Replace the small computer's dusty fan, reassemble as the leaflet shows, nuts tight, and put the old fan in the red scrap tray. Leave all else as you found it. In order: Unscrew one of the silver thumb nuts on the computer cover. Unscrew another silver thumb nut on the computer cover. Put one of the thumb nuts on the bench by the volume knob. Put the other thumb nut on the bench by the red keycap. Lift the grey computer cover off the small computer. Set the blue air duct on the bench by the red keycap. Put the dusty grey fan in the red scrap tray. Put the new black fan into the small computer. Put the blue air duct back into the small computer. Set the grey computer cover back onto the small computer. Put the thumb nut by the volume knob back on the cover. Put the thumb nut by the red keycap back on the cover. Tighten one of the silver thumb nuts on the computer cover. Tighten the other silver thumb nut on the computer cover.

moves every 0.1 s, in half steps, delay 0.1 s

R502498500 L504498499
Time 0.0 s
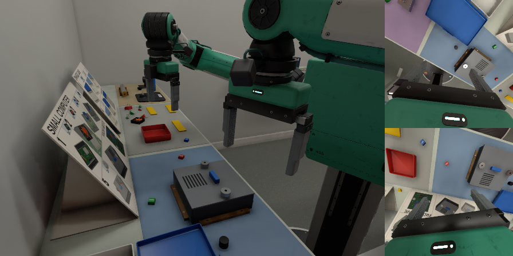C524 R478554415499600500568501427110e502527501 L528551333501600500432501573110e600508275

B499499495
B497496483
B494492468
R503498506 B491488453
L501498506 B489486441
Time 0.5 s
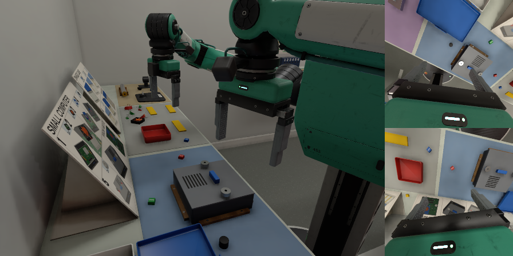C524 R479554429500600501563501422110e507527510 L524551343501600500437500578110e593508279

B487484435
B487484432
B487484435
B488486440
B491488451
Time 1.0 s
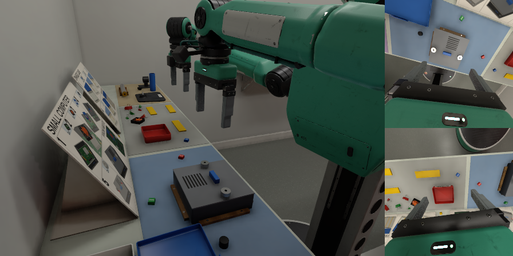C524 R491554480500600500541500409110e542526553 L512551386501600499459501591110e560508307

B494492464
B496495481
hold
hold
hold
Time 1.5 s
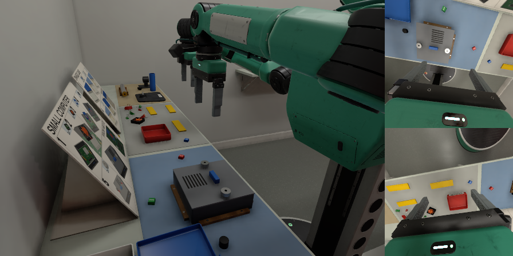C524 R497554492500600501534501406110e552526562 L511551396501600500466501594110e554508315

hold
hold
hold
hold
E503500
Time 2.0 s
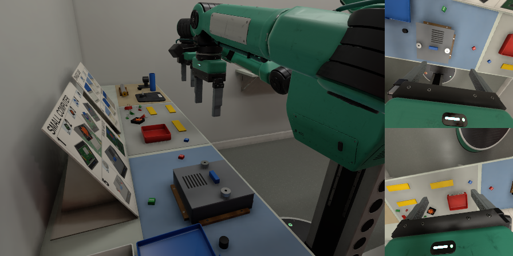C524 R497554492500600500534501406110e552526562 L511551397501600499466501594110e554508315

E522501
E552502
E584502
E603503
E602503
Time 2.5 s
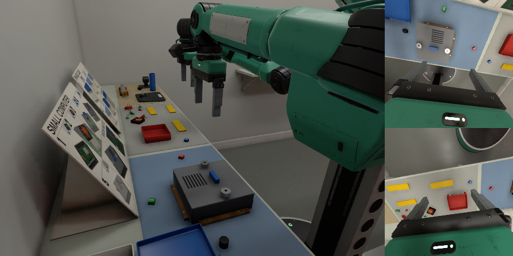C524 R497554492500600500535501406110e552526562 L511551397501600499466501594110e554508315

E580502
hold
hold
hold
hold
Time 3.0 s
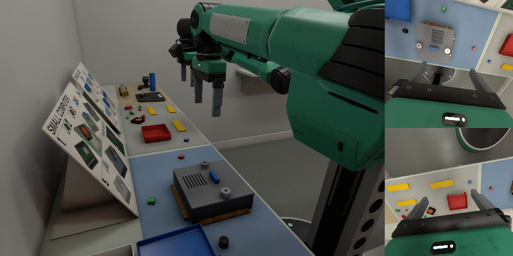C524 R497554492500600500535501406110e552526562 L511551396501600499466501594110e554508315

hold
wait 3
L504498502502498500500
L508500510506496498500
L512500518512492496500e500504498
L516500528518486494500e502500496
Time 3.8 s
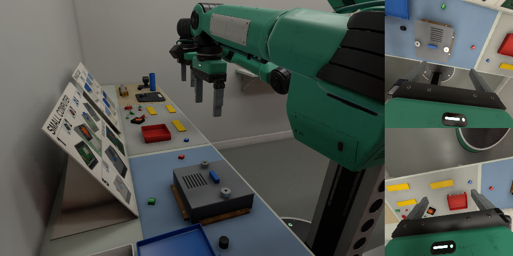C524 R497554492500600500535501406110e552527562 L512551399502600504463497593110e554509315

L520498536524482490500e500506494
L524496544528478486500e500508494
L526490552532472482500e502508490
L528482558536468478500e502508490
L530474564540462472500e502510488
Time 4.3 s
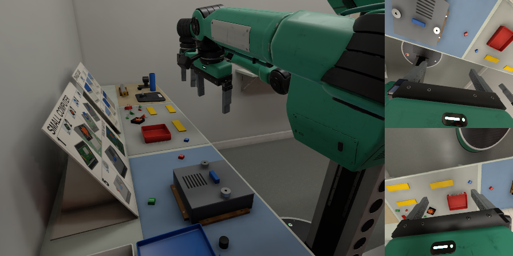C524 R497554492500600500535501406110e552527562 L517550410511595529443482580110e554509313

L532466568544458464500e502512486
L528452570546452458500e502512486
L522440568546448450500e504514484
L516426564548446440500e504516484
L504416558550442432500e504518482
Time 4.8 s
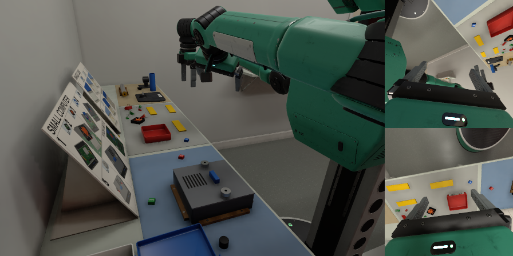C524 R497554492500600500535501406110e552526562 L523538429521569570409487540110e556511309

L490406548551440422500e504520480
L474404532549440414500e506516480
L456404518551440406500e506518480
L440410502551442400500e506522478
L424422483553444394500e506522480
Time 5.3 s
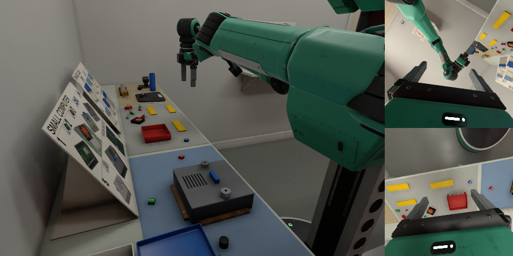C524 R497554492500600500535501406110e552526562 L514512439501513599423563493110e558515303

L410440465553444388500
L402464449553444384500
L400490435555446384500
L403518423557446384500
L411548413557446384500
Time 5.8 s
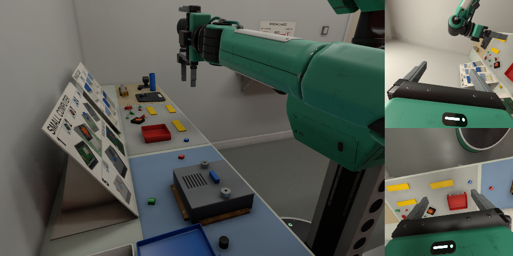C524 R497554492500600500535501406110e552527562 L490504427454491588510598515110e561518298

L425572407555444386500e510516480
L445592404553442390500e512512480
L467606404549442394500e512510482
L491618406545440398500e512510482
L513622410539438404500e510508486
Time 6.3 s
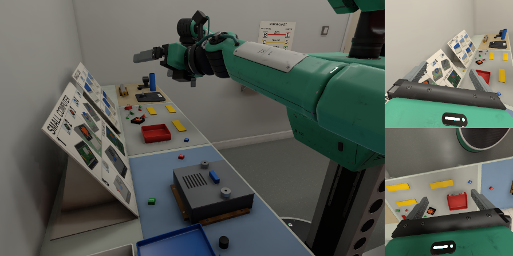C524 R497554492500600500535501406110e552527562 L474528402420525555560531574110e564523292

L535618416533440410500e510510486
L557614422527440416500e510510486
L573604426521440420500
L580590435515444426500
L588576441508448432500
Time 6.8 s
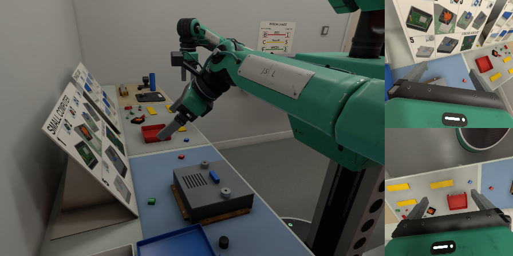C524 R497554492500600500535501406110e552526562 L487559381438575525509475596110e567526288

L590562447502454440500
L588548453498458446500
L584536459496462452500e506508492
L576526465494468458500e502512496
L568518468494474464500e502506498
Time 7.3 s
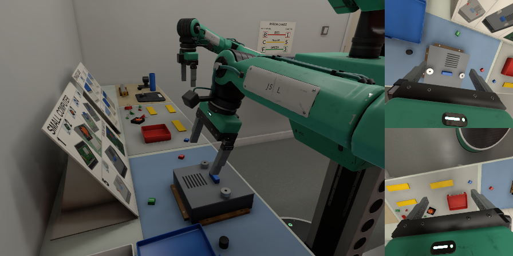C524 R497554492500600500535501406110e552527562 L511574367480598507455485588110e570528284

L558510474494478470500e502504498
L548506478494484476500e500506500
L534504484494488482500e500506498
L522502490496492490500
L512500494498496496500
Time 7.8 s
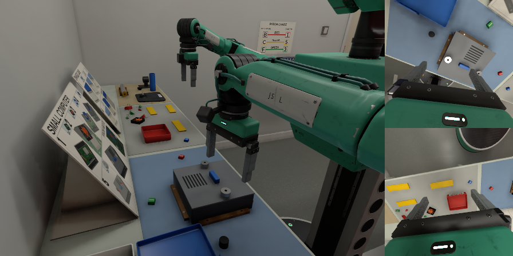C524 R497554492500600500535501406110e552527562 L522576362499600500441499581110e571528283

hold
hold
L502498500
hold
hold
hold
L504498498
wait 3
R506504478500528500460e488490492
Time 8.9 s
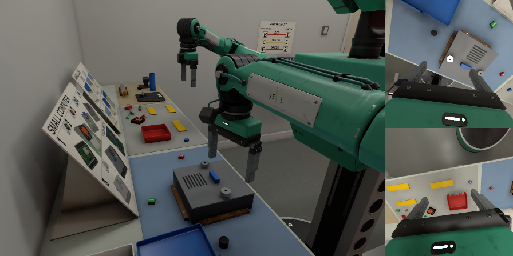C524 R497554492500600500535501406110e552527562 L523576362500600500441500580110e572528283

R510512456500558500460e474490484
R512518434500580500460e464484478 L502498498
R513520424500596500469e460466470
R515520418500604500500e460450464
R515522418500606500500e460446458
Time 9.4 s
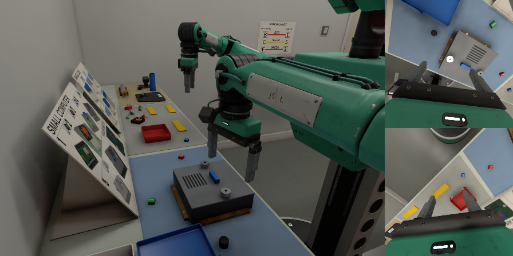C524 R499559475500600501460501408070e543519555 L523575362500600500441500580110e571528283

R515522418500606502500e456456456
R515522418498606502500e452464450 L504498500500506500460
R515522416498606500500e452458444 L504502500500538500460
R515522416498606500500e454450436 L502506500500574500460
R515522416500606500500e458446430 L502508498500598498467
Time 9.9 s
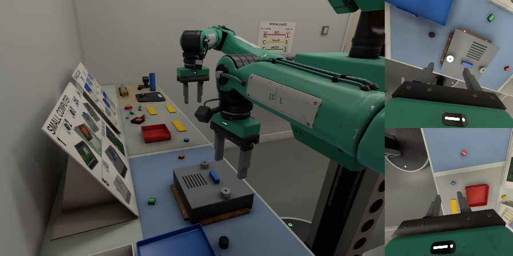C524 R502565455500600501404500474042e534510545 L523576362500600500457500590069e571529283

R515522416500606502500e460446426 L502508498500606498500
R515522418500606502500e454470426 L504510500500610500500
R515520420498604502500 L504508500500608500500
R513522420498606500500 L502510500500608500500
R513522418498606500500 L502508500500610500500
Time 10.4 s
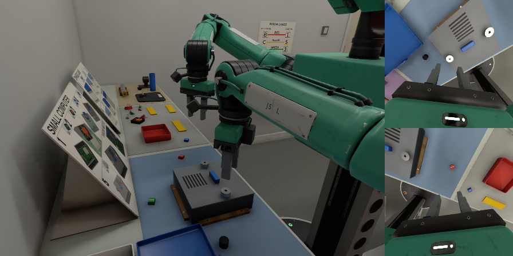C524 R506572433500600501425499566042e522499525 L523579362501600500553500585042e571534283

R515522416500606500500e475458402 L502508498500610500500e500512500
R515522418500604500500e483456398 L502510500500608500500e500510498
R515522418500606502500e487460396 L504510500502610500500e500514500
R513522420500606502500e491466394 L504508500502610500500e500516500
R513522420498604500500e487484404 L502508500500608500500e498514500
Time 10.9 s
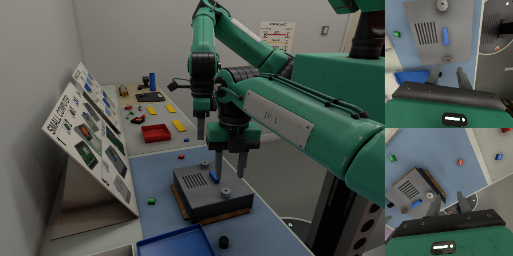C524 R509580408500600501525499597042e516485492 L523582362501600500599499487042e570538283

R513522422498602500500e485500410 L502510500500608500500e498514502
R510518436500586500500 L500508502500598500500e500512498
R508512454500562500500 L502506502500582500500
R506506476498534500500 L504502502500550500500
hold
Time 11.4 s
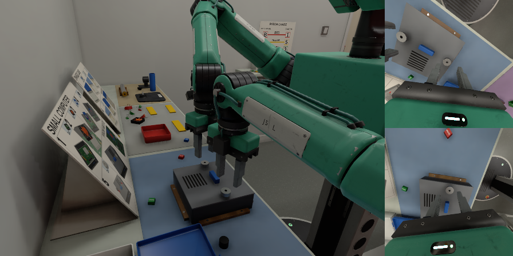C524 R511584393500600501579500561042e515483475 L523584362501600500562499421042e570541283

R502498502 L500498502500502502500
hold
L502498500500500500500
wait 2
R502498502
R502496502 L502498502
hold
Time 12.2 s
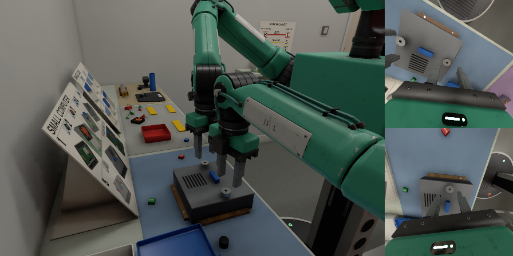C524 R512584393500600500580500559042e515483474 L523584362501600500559500419042e570541283

R502498502
hold
hold
R502512504500508500500 L500512504500506500500
R502526508500516500500 L498528506500514500500
R502538510500514502500 L498540506500514500500
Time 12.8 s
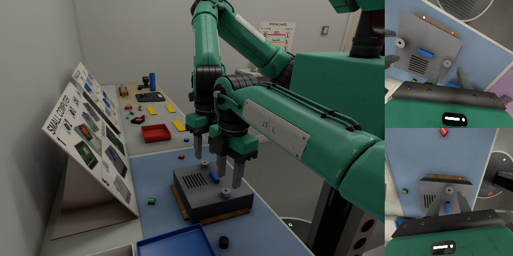C524 R512586394500600500583500556042e515483474 L523586362501600500556500417042e570542283

R502540508500510502500 L498542506500510502500
R502534504500506500500 L500538504500506502500
R502524502 L502526502
R502512500 L502512500
hold
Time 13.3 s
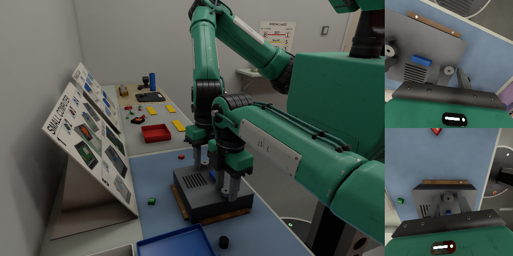C524 R512595395500600500586500551042e513486471 L523596363500600500551500414042e570548283

hold
hold
R502500502500500500460 L502498502500500500460
R502500502500500500460 L502498502500500500460
R502498500500500500460 L502498500500500500460
R502498500500500500476
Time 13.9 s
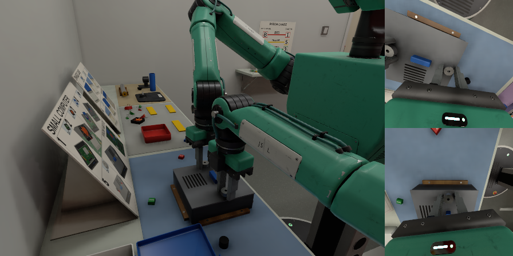C524 R512595395500600500586500551024e513486471 L523596363500600500551500414024e570548283

hold
hold
R502498500500474500500 L500498500500474500500
R502498502500426500500 L500498500500426500500e498498502
R502498502500392500500 L500498500500392500500
R502498502500384502500 L502498500500382500500
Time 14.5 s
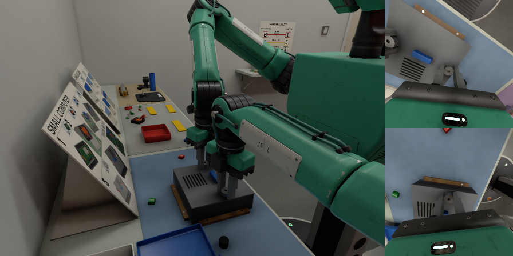C524 R512595395500600500571500571023e511489473 L523596363500600500571500429023e570547283

R502498502500382502500 L502498500500380500500
R502498502500382502500e482536516 L502498500500380500500e500500500
R502498502500382500500 L502498500500382500500
R502498502500382500500 L504498498500382500500
R502498502500382500500e486530512 L504498500498380500500
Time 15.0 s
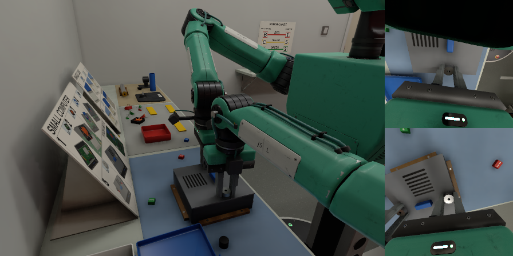C524 R511595395500600500458500591023e505501479 L522596363500600500591500542023e570548283

R502498502500382500500 L504498500498380500500
R502498502498408500500 L504498500500408500500
R502498502498456500500 L504498500500456500500
hold
R502498502500500500500
